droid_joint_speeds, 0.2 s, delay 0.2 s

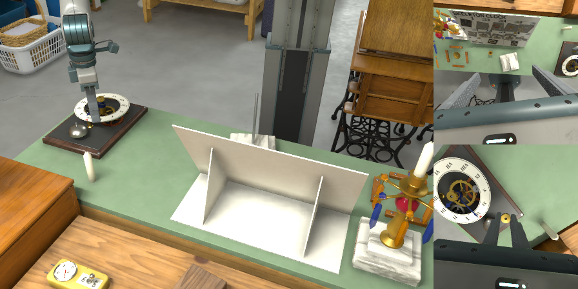R joints 73 77 -111 96 81 -54 -97, 447 -578 116, 0 0 -100, 87 50 0, 23. L joints 101 3 -77 94 -78 102 -87, 513 -99 534, 0 0 -100, 0 -100 0, 128. Torso joints 894. Base. Camera 1381 -69 788, -78 -12 -61, -17 99 1

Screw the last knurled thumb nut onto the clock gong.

[-0.11, -0.03, 0.02, -0.30, 0.17, 0.09, -0.65, 1.00, 0.00, 0.00, 0.00, 0.00, 0.00, 0.00, 0.00, 0.00, 0.000, 0.000, 0.000, 0.00]
